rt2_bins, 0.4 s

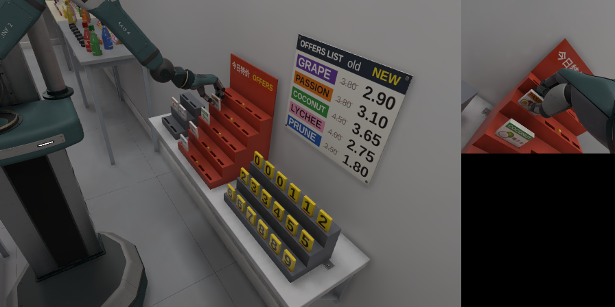R 97 654 195, 5 39 -92, 5 92 40, 8, tips 15 36 124, 24 58 126, 7 59 126. Base. Camera 968 176 688, -68 43 -60, 52 85 2

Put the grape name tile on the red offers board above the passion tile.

0 127 126 149 128 128 128 201 128 124 128 128 132 128 128 132 127 128 128 128
